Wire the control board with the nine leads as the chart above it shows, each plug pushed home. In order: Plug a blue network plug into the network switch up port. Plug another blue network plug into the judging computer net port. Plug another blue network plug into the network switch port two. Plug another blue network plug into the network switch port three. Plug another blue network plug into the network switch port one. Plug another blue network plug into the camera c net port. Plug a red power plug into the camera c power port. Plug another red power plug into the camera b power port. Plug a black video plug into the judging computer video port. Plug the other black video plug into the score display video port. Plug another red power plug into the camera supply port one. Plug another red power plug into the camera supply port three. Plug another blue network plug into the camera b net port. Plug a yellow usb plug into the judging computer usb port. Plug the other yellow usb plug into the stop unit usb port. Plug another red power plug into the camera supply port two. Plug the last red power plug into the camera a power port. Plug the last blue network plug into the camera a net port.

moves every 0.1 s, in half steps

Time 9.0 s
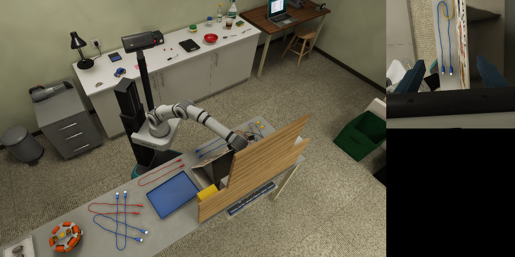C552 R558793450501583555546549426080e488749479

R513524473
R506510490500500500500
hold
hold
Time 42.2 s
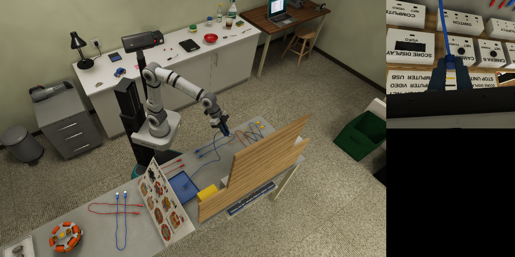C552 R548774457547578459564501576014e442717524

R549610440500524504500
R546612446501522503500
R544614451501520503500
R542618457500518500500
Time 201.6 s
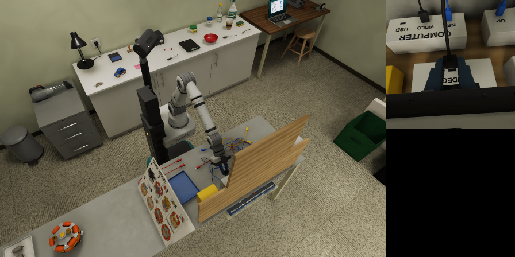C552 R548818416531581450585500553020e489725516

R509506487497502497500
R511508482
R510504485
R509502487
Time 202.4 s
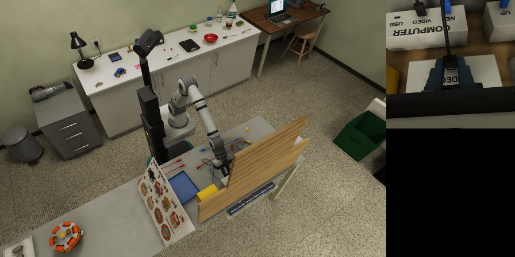C552 R551819411532580449585500552020e491728512

R504500493
R504500493
R505500490
hold
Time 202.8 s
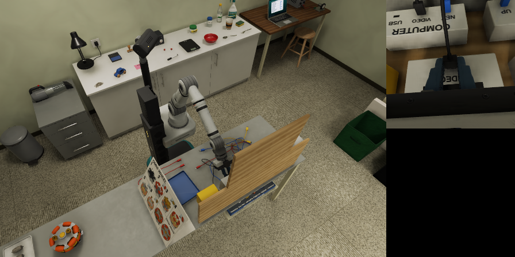C552 R551819411531580449585500552020e492728511

hold
hold
hold
hold
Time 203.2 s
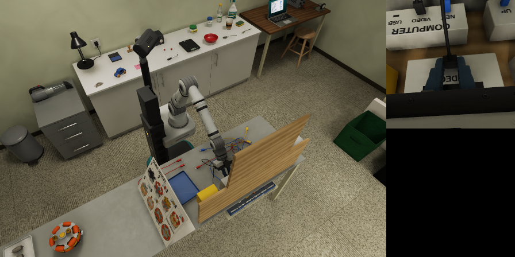C552 R551819410531580449585500552020e492728511

hold
hold
hold
hold
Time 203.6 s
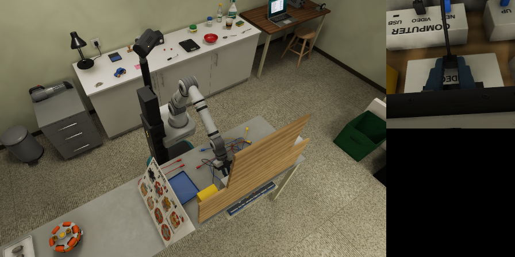C552 R551819410531580449585500552020e492728511

hold
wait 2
R505500490
R507500488
R508500485
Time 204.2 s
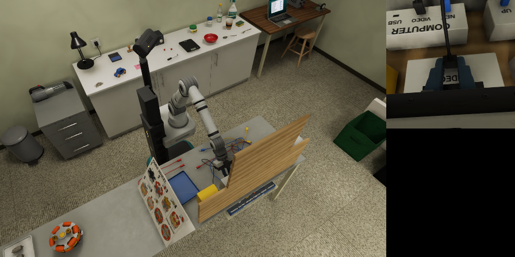C552 R551819410531580449585500552020e492729510

R510500485
R510500485
hold
R507500488
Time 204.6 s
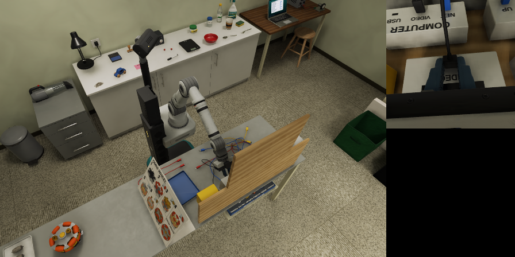C552 R552819409531581450585500552020e493729510

R507500490
R504500493
R501500498
R500500500
R499500502
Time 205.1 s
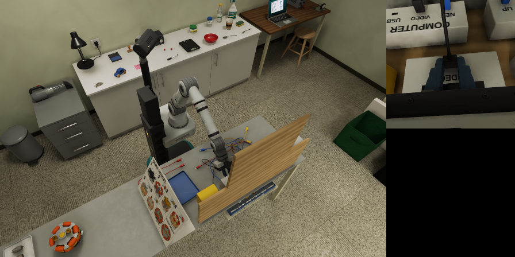C552 R552819409532580449585500552020e492729510

hold
hold
R500500500
R500500500500500500514
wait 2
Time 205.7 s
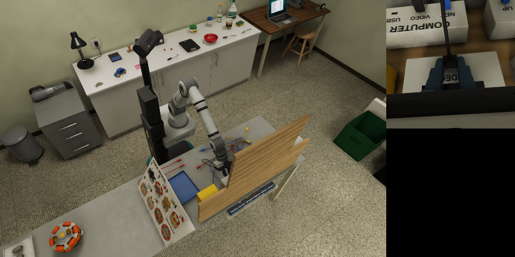C552 R552819409532580448585500552021e492729510

hold
hold
hold
R499496502
R487484520
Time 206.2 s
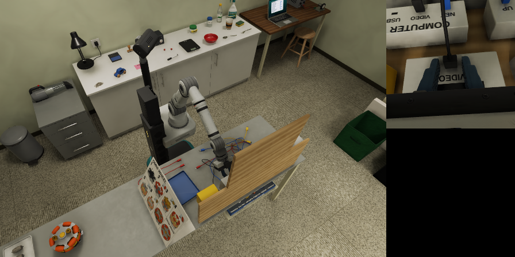C552 R552819409532580448585500552034e492729510

R476472545500500500540
R472462575504500501540
R485464598511498501540
R529476606520496503540
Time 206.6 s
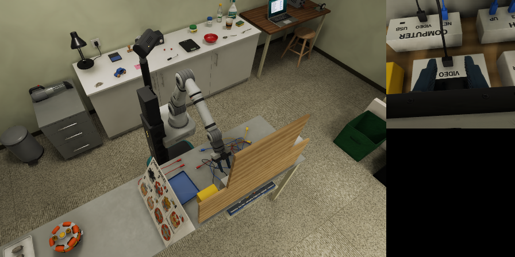C552 R548814420532580450585499552042e486723522

R572492604528496504540
R596500601533496507540
R596500605534496509540
R588494614532496509536
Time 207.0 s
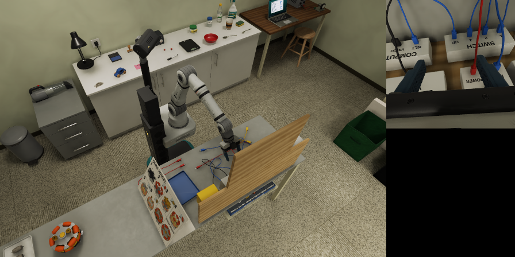C552 R563811444529590469584491553083e490722527

R581492618531496512500
R573488620529496514500
R564486625528496519500
R557484629527498521500
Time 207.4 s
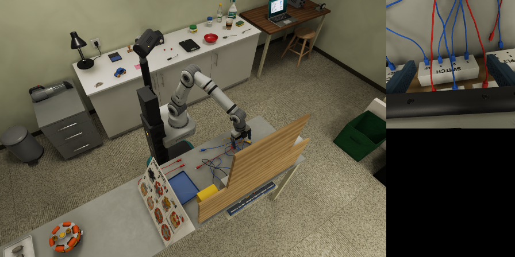C552 R578809468520597488584489553110e497723530

R549480631525498522500
R538474630521498523500
R528474625520498525500
R519476607515498523500
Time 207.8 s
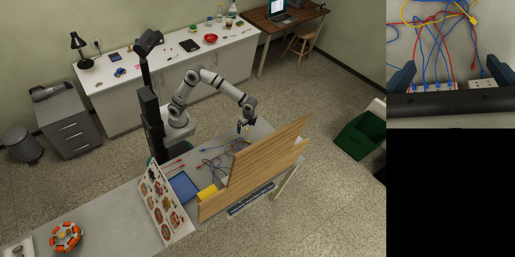C552 R586804494504600503585495553110e503724534

R512480584510500520500
R506486548505500511500
R503496518
hold
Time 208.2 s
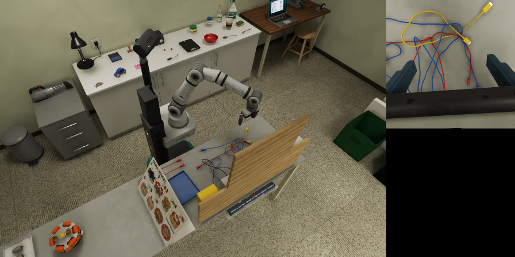C552 R588802506496600507585500553110e506725536

hold
R515520479492504500460
R530540454479510500460
R548562430468514497460
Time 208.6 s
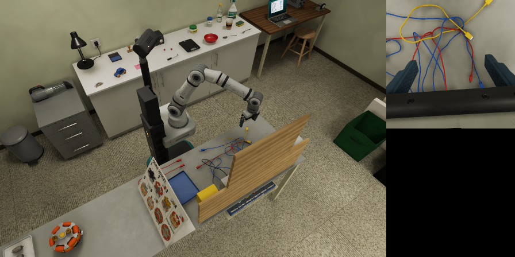C552 R589804503496600503586502551104e509727535

R559572416460516493460
R568576411457514488460
R577578413456510484460
R583576421459506481460
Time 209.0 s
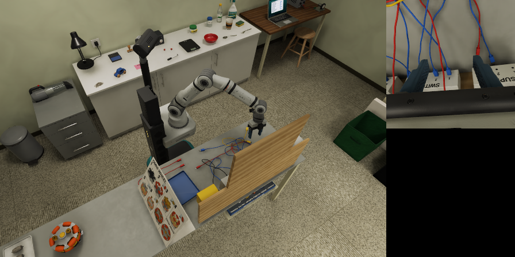C552 R603820484501596473592510539063e521734531

R588578430462502478461
R592582444465496475500
R589586457472492475500
R575588472479490479500
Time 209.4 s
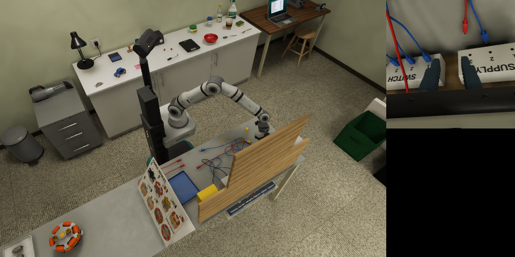C552 R621837472515586452592505538027e534745528

R555588482487492483500
R531576491
R513556494
R503530497499498498500
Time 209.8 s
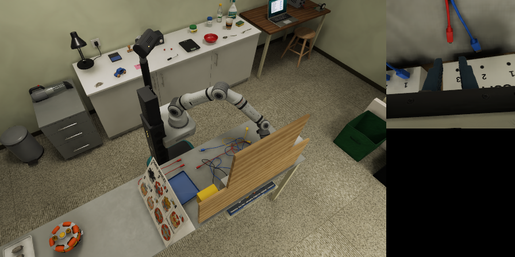C552 R629853469523582448591501541024e542754526

hold
hold
hold
R501530498500504500500
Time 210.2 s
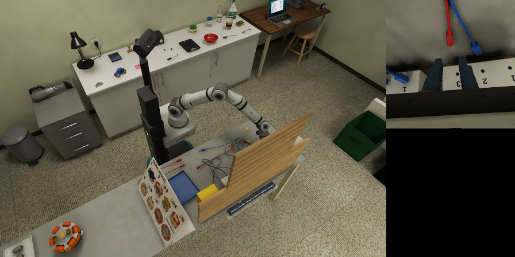C552 R629854469524582448591500542024e542754525

R503558497500508500500
R505568494
R503552495
R499530496
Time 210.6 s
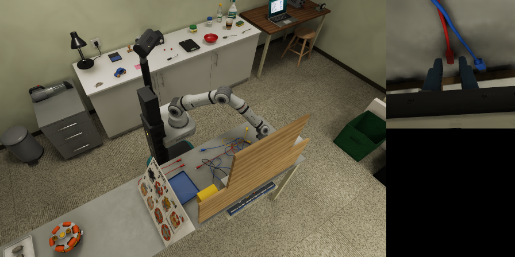C552 R630864468522582447592500539024e547761524

hold
R500504500500502500500
R500500500
R500500500500500500476
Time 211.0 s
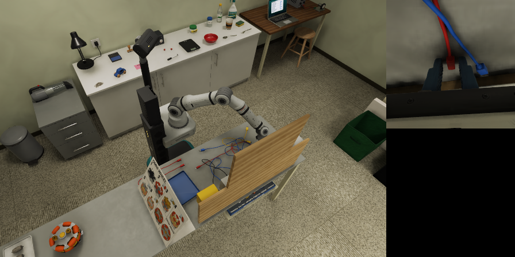C552 R630867468522582447593500538024e548762523

hold
R500500500
hold
hold
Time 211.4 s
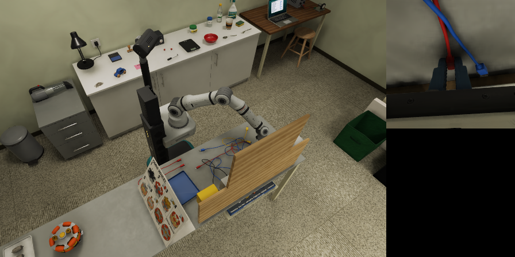C552 R630867468522582447592500538011e548762523

hold
hold
hold
R504472501
R516444506500498500500
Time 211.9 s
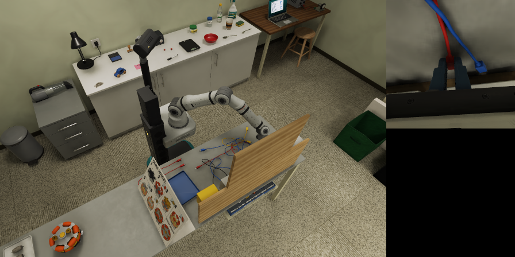C552 R630864468522582447592500538011e547762524

R544422521500492500500
R571426537500486500500
R585438548500482500500
R579454550500482500500
